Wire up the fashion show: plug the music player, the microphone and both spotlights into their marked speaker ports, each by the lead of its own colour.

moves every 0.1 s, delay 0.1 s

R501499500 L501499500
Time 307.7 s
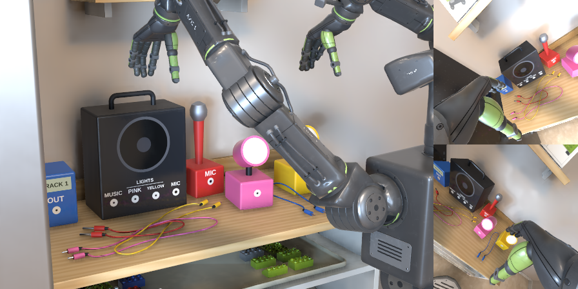C515 R560559651500600499442501582096t515488623i521606624m504606625r487607622l472604602e641543654 L469556607500600500558500418096t515512623i521394624m504394625r487393622l472396602e516556542

R498503504500497500500
R493510509500491500500
R488517514500486500500 L502499501
R485521517500483500500
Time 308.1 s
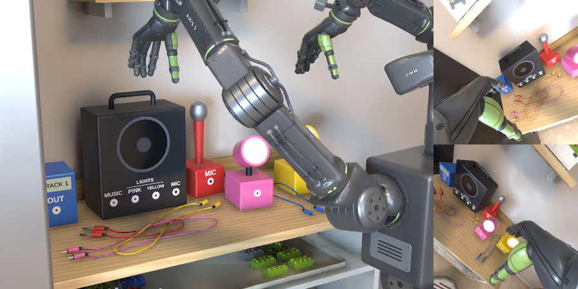C515 R558562653500600499435500576096t515488623i521606624m504606625r487607622l472604602e641545656 L469556607500600500558500418096t515512623i521394624m504394625r487393622l472396602e516556542

R483523518500482500500
R482525517500482501500
R482526517500481501500e495519524
R482526518500481500500e494520522
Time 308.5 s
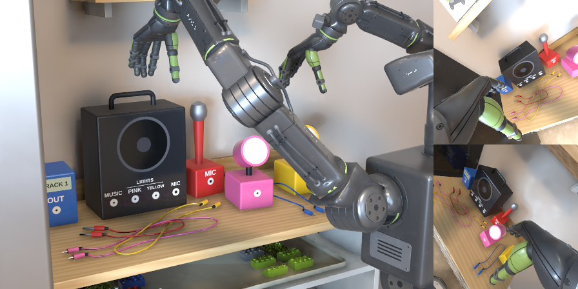C515 R549573661500600500417500556096t515488623i521606624m504606625r487607622l472604602e639552667 L469556608500600500558500418096t515512623i521394624m504394625r487393622l472396602e516556542

R482527520500482500500e491523521
R480528521500482501500e488525521
R479527521500482501500e485525518
R478526521500482500500
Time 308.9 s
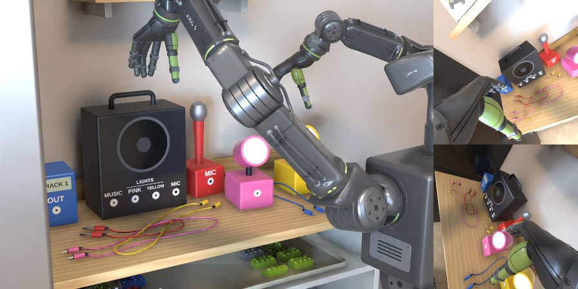C515 R540586670500600500405500531096t515488623i521606624m504606625r487607622l472604602e635562677 L469556608500600500558500418096t515512623i521394624m504394625r487393622l472396602e516557542

R478525521500481500500
R478523521500481501500
R479522519500482501500
R481520517501482501500
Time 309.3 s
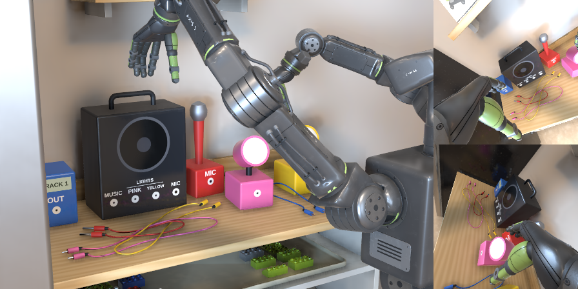C515 R530597679500600499400500503096t515488623i521606624m504606625r487607622l472604602e626574682 L469556608500600500558500418096t515512623i521394624m504394625r487393622l472396602e516557542

R484520515501481500500
R487519512500481500500
R492518509500483501500
R496516505501485501500
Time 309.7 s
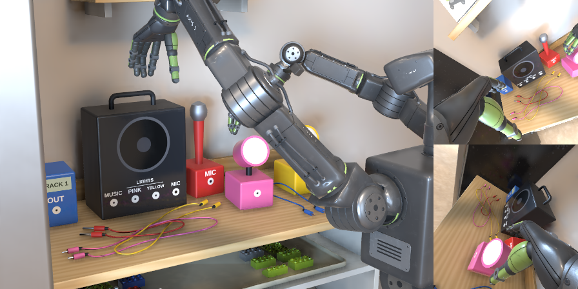C515 R522607685500600499403500475096t515488623i521606624m504606625r487607622l472604602e615584681 L469556608500600500558500418096t515512623i521394624m504394625r487393622l472396602e516556542

R499511502501490500500
hold
hold
R502498500500500501500
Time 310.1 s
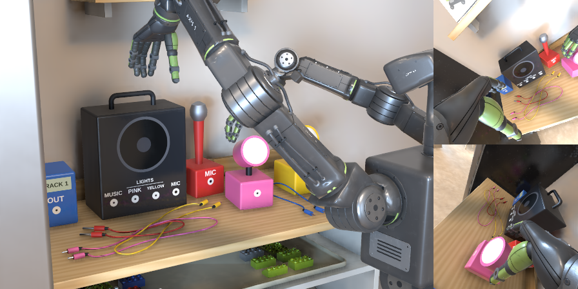C515 R521611686500600500407500464096t515488623i521606624m504606625r487607622l472604602e611588680 L469556608500600500558500418096t515512623i521394624m504394625r487393622l472396602e516556542

hold
R502502500t500505501i500495501m500495500r500495500l500497502
R501512500e503504504
R501521501t500505501i500493501m500495500r500495500l500497502
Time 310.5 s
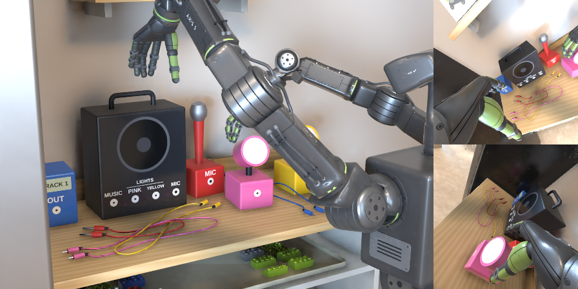C515 R521611686500600500407500464096t515489623i521604625m504605625r488605622l472604603e611588681 L469556608500600500558500418096t515512623i521394624m504394625r487393622l472396602e516556542

R502521501t500506500i500495500m500495500r500495500l500496502
R502517501t500506500i500495500m500495500r500495500
R501511500t500505500i500496500m500495500r500495500l500497501
R501506500t500505500i500495500m500495500r500495500
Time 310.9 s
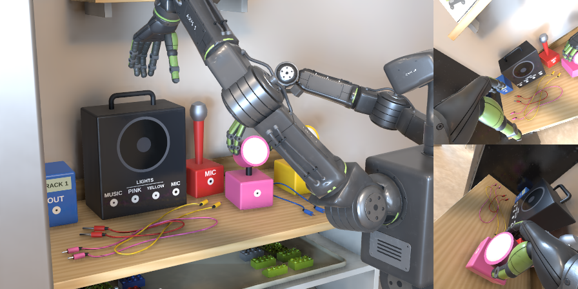C515 R521621687500600500407500464083t515498624i521595625m504597625r488597622l472598606e614592684 L469556608500600500558500418096t515512623i521394624m504394625r487393622l472396602e516556542

Rt500501500m500495500r500495500
Ri500501500m500495500r500495500l501490503
Rt500503500i500499500m499500500r500495500l501488504
Rt501527500i500487501m500495500l500495502
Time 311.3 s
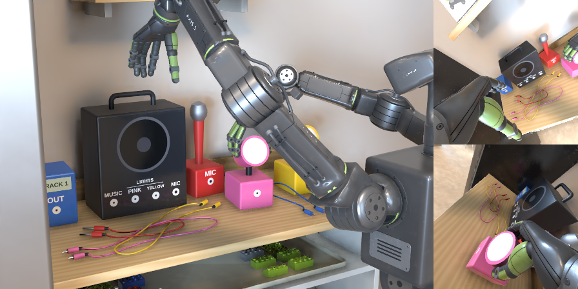C515 R521622687500600500407500464080t515498624i521594625m504593625r488591622l472591608e614593685 L469556607500600500558500418096t515512623i521394624m504394625r487393622l472396602e516556542

Rt503549493i499475499m500489499r500495500
Rt504561485i499468497m501483498r500492500
R501497499r500491500
R501494499i500466496m501482498l500499501
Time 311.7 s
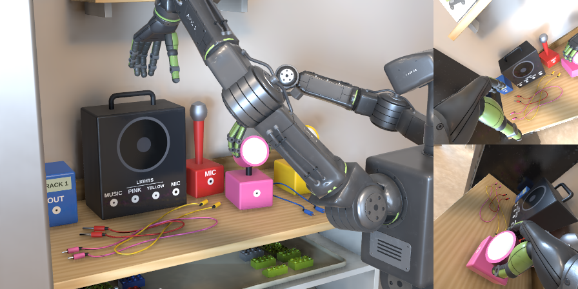C515 R521622687500600500407500464075t516502624i521592625m504593625r487591621l472589609e614593685 L469556608500600500558500418096t515512623i521394624m504394625r487393622l472396602e516556542

R502490499t503558484r501491500
R502486499
hold
hold
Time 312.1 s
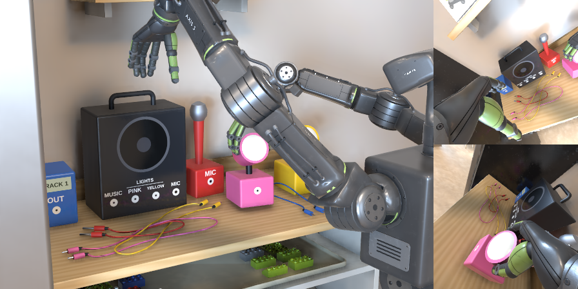C515 R521620687500600500407500464075t517503625i521592625m504593625r487591622l472588610e613592684 L468556608500600500558500418096t515512623i521394624m504394625r487393622l472396602e516556542

R502493499
hold
hold
hold
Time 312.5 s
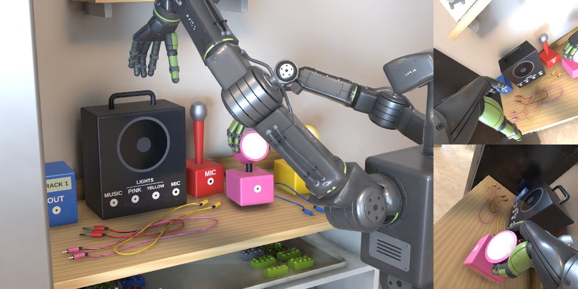C515 R521619687500600499407500464075t517503625i521592625m504593625r488591622l472588610e613592684 L469556608500600500558500418096t515512623i521394624m504394625r487393622l472396602e516556541

Rt501558484m500481498
R503495499
R504494499
hold
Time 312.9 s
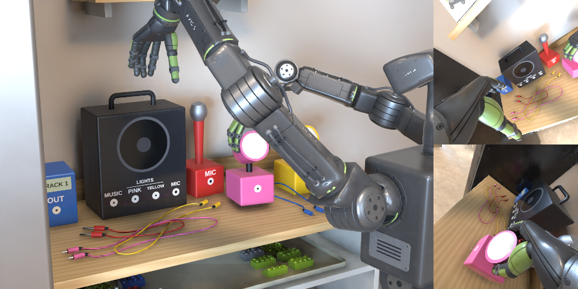C515 R521618687500600500407500464075t516503625i521592625m504593625r487591622l472588610e613592684 L469556608500600500558500418096t515512623i521394624m504394625r487393622l472396602e516556541

hold
hold
R502487499501499501500
R505478499501497501500
R515480497501494500500
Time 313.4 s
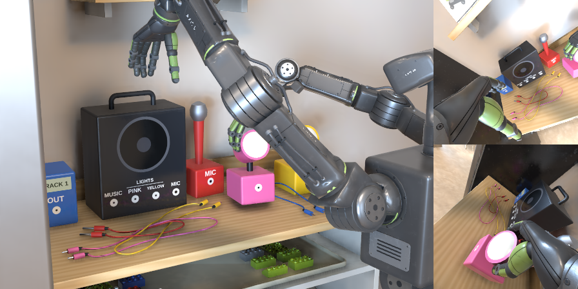C515 R522617687500600500407500463075t516503625i521592625m504593625r487591622l472588610e613591683 L469556608500600500558500418096t515512623i521394624m504394625r487393622l472396602e516556541

R524490496500492499500e514496507
R526499496500491500500e519502512
R522506495501492501500e517508513
R513511496501495500500e511508508
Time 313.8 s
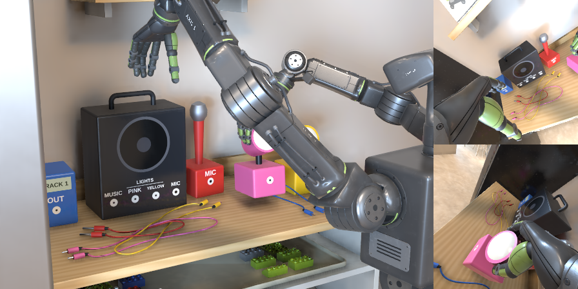C515 R528612686500600500411500455075t516503625i521592625m504593625r487591622l472588610e619590686 L469556607500600500558500418096t515512623i521394624m504394625r487393622l472396602e516556541

R505511497500498500500e505506504
R502508498e502507503
R502505499e501504502
R502503500t500558484r501491500e500503501
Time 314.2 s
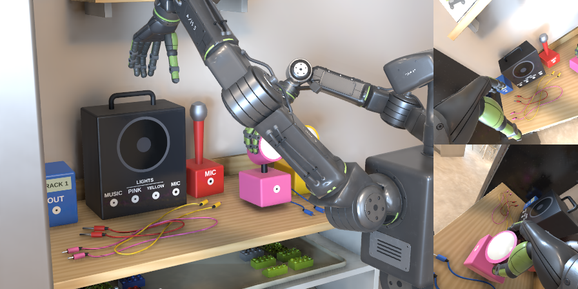C515 R532618684500600500414500449075t516503625i521592625m504593625r487591622l472588610e622593690 L469556608500600500558500418096t515512623i521394624m504394625r487393622l472396602e516556542

R502502500e500502500
Re499500499
hold
R501499501
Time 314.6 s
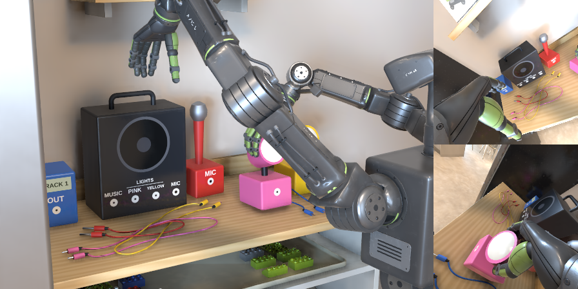C515 R532620684500600500414500449075t515503625i521592625m504593625r488591622l472588610e623594690 L469556607500600500558500418096t515512623i521394624m504394625r487393622l472396602e516557542

hold
hold
R501500500
R501502500
hold
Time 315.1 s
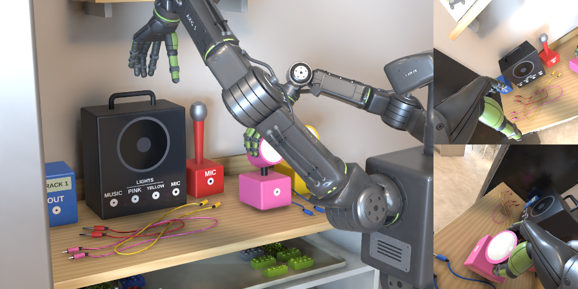C515 R532620684500600500414500449075t515503625i522592625m504593625r488591622l472588610e623594690 L469556608500600500558500418096t515512623i521394624m504394625r487393622l472396602e516557542

R501503501
hold
hold
R502504499502500501500
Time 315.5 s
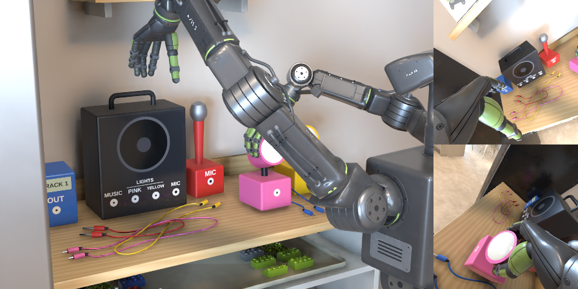C515 R532621684499600500414500449075t515503625i522592625m504593625r488591622l472588610e623595690 L469556607500600500558500418096t515512623i521394624m504394625r487393622l472396602e516557542

R504505496503500502500
R505505496503500502500
R504504497503500501500
R503503499t502558484i498466496
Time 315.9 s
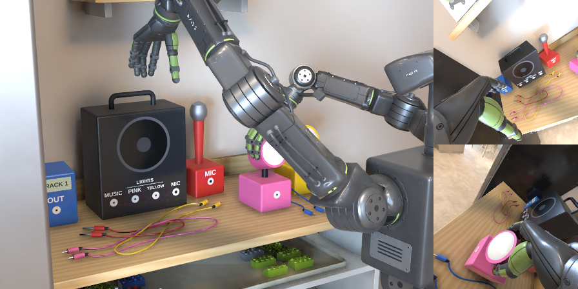C515 R533622682497600504414499449075t515503625i522592625m504593625r488591622l472588610e625595692 L469556607500600500558500418096t515512623i521394624m504394625r487393622l472396602e516557542

R503503500500500500500
hold
hold
R503504500t503545492i500474499m501485499r501492500
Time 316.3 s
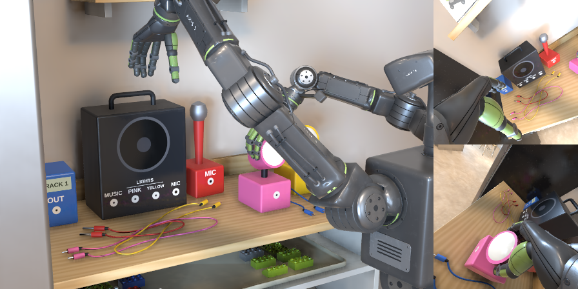C515 R533622682496600505414499449075t513503624i520592625m504593626r487592621l472588610e626595692 L469556608500600500558500418096t515512623i521394624m504394625r487393622l472396602e516557542

Rt501516500i500491501m500495500r500497500
R504503500t501499500i500501500m500501500r500501500l500501500
Rt502497500i500503500m500503500r500502500l500503499
Rt502495500i500504500m500504500r500504500l500505498
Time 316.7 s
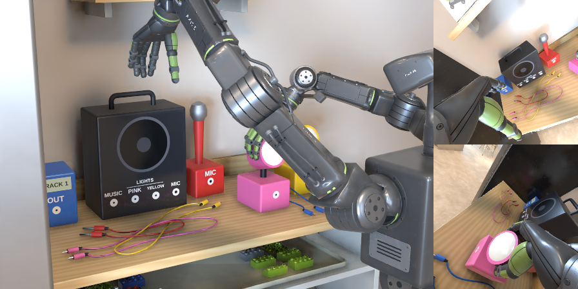C515 R533622682496600505414499449078t511502624i520594625m504595626r487594621l472588610e626595692 L469556608500600500558500418096t515512623i521394624m504394625r487393622l472396602e516557542

R503501499t503483498i500512499m500512500r501513500l500511495
R502497499t502487498i500511498m500510500r501513500
R502493499t501493499i501508498m500505500r500508500l500508496
R502487499r500501500l500507497
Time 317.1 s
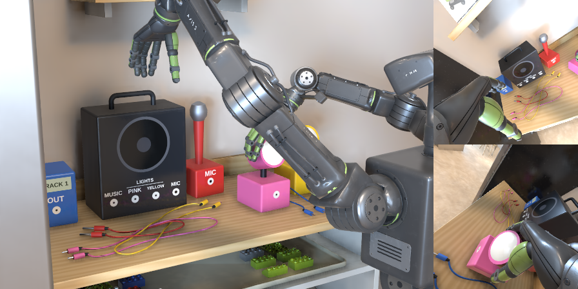C515 R534622682497600505414500449096t515488623i521607624m504606626r488606621l473595607e626595692 L469556608500600500558500418096t515512623i521394624m504394625r487393622l472396602e516557542

R502482499i501502499l499507497
R502477498i500499500r500499500l499507496e496485494
R502476498i500498501
R502484499
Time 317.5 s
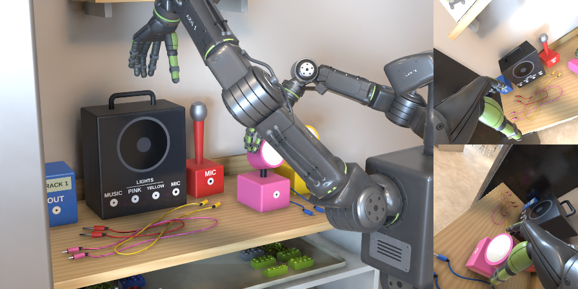C515 R534616682497600505414500449096t514487623i521605624m504606626r488607621l472602603e626591690 L469556608500600500558500418096t515512623i521394624m504394625r487393622l472396602e516557542

R502494499t501501500l500501500
hold
hold
hold
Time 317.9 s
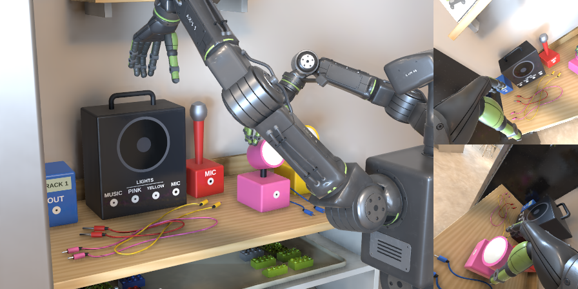C515 R534612682497600505414500449096t515488623i521605624m504606626r488607621l472605602e625589689 L469556608500600500558500418096t515512623i521394624m504394625r487393622l472396602e516557542

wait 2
Li498500500m500512501r500507501l500501500
Li496500500m500543488r500533498l502518507
Li495500500m501558464r502561474l505549500
Lm502542455r502553453l507562474
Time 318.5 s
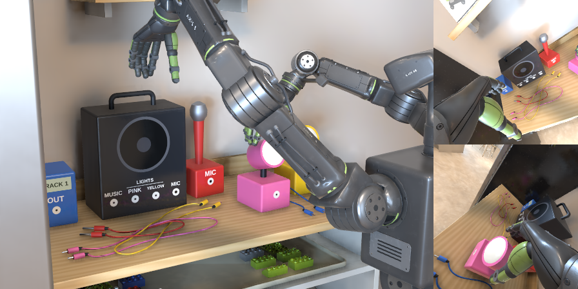C515 R534612682497600505414500449096t515488623i521606624m504606626r488607621l472604602e625589689 L469556608500600500558500418093t515512623i519395624m504413624r487406623l472401605e516557542

Li498500500m502518467r504528453l505541454
Lm501504486r502506474l503514462
Lm500502493r500501492l500501484
Lr500500495l500499493
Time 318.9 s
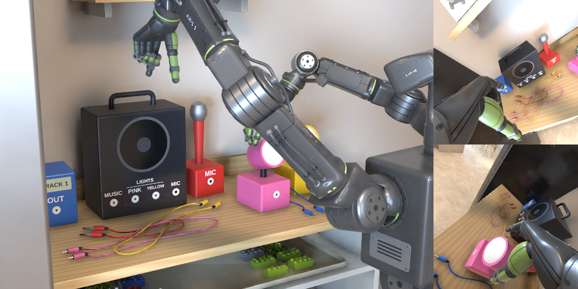C515 R534612682497600505414500449096t515488623i521606624m504606626r488607621l472604602e625589689 L469556608500600500558500418072t515512623i515395624m506456579r490460571l478462566e516557542

Lm500500497
Lr500500498
Lr500500499
hold
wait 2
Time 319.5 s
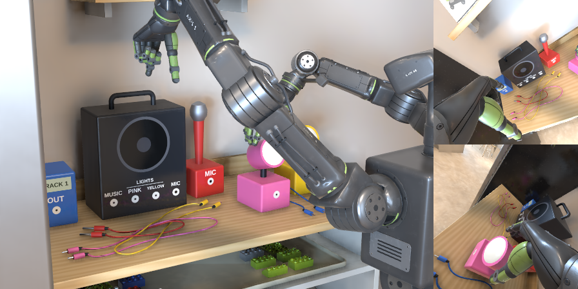C515 R534612682497600505414500449096t515488623i521606624m504606626r488607621l472604602e625589689 L469556608500600500558500418072t515512623i515394624m506456574r490460566l478461559e516557542

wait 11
R506492500499499501500 L505508499502499501500t500494502i500506502
R512484501499498501500 L510519499504498501500t500488502i500511502
R517478501500496501500 L514528499507498502500t500489501i500512501
R520476500500494501500 L517535500509497502500t500490499i500511497
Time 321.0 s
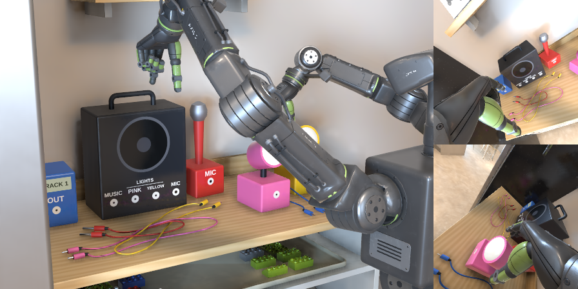C515 R537607682496600504415498447096t515488623i521606624m504606626r488607621l472604602e626588690 L471562608499600504559504420058t515504625i515404626m506456574r490460566l478461559e515560536

R519477501500493501500 L519542501511496501500t500492495i500510491
R517480502500494500500 L520547503513496500500t500490489i500506493
R514484501500496500500 L520549505514496499500t500496493i500504492
R511488500499497500500 L520549506515495498500t500497494
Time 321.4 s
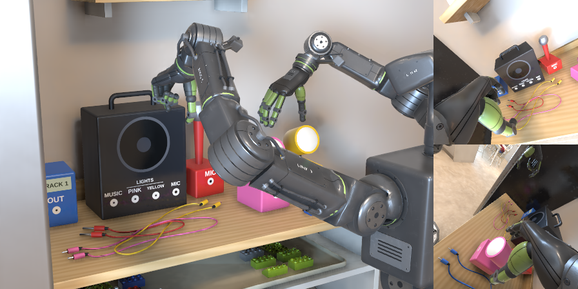C515 R544598683494600504420498440096t515488623i521606624m504606626r488607621l472604602e629585690 L478581609496597522564519426040t516491617i516416618m506456574r490460566l478461559e510576519

R507492500 L520548508516495496500t500497499i500503499l501500500
R503497500 L519547511516496494500t497499498i499500500
L516547515515497492500t500500498
L514546518513497490500i500499499e494570513
